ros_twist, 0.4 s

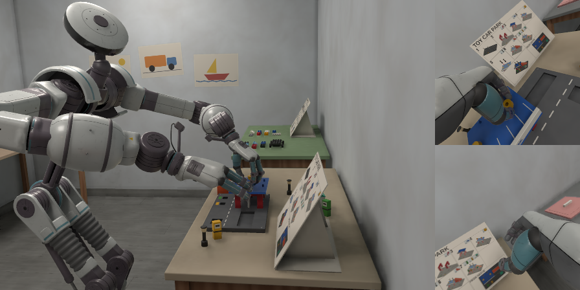R 705 -464 253, 57 58 -59, 71 -70 0, 49, tips 21 23 153, 30 93 154, 6 93 154. L 682 37 123, 4 0 -100, -91 42 -4, 19, tips 22 -37 153, 31 -78 155, 6 -77 154. Base. Camera 849 -1588 601, -17 97 -20, 99 16 -4

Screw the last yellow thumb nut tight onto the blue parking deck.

right_twist: {linear: {x: 0.000, y: 0.000, z: 0.000}, angular: {x: 0.00, y: 0.00, z: 0.00}}
right_gripper: {position: 0.049}
right_thumb: {thumb_x: 0.000, thumb_y: 0.000, thumb_z: 0.000}
right_index: {index_x: 0.000, index_y: 0.000, index_z: 0.000}
right_middle: {middle_x: 0.000, middle_y: 0.000, middle_z: 0.000}
left_twist: {linear: {x: -0.001, y: -0.001, z: 0.000}, angular: {x: -0.01, y: -0.02, z: -0.25}}
left_gripper: {position: 0.004}
left_thumb: {thumb_x: 0.001, thumb_y: -0.010, thumb_z: -0.003}
left_index: {index_x: -0.001, index_y: 0.004, index_z: -0.001}
left_middle: {middle_x: 0.002, middle_y: 0.002, middle_z: -0.002}
cmd_vel: {linear: {x: 0.000, y: 0.000}, angular: {z: 0.000}}
